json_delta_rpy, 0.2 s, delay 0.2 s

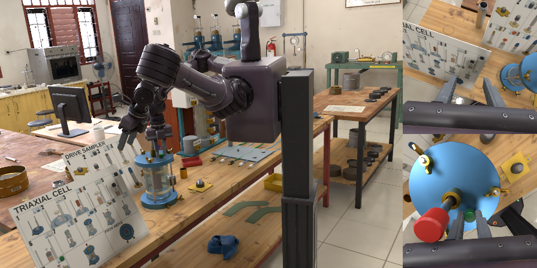R 480 -24 239, 0 0 -100, -73 -69 0, 20. L 457 249 376, 50 0 -87, 0 -100 0, 50. Base. Camera -298 1284 759, 39 -88 -28, -92 -38 -8

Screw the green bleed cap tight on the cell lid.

{"right": {"position": {"x": 0.0, "y": -0.5, "z": 0.1}, "rotation": {"roll": 0.0, "pitch": 0.0, "yaw": 21.1}, "grip": 0.32}}
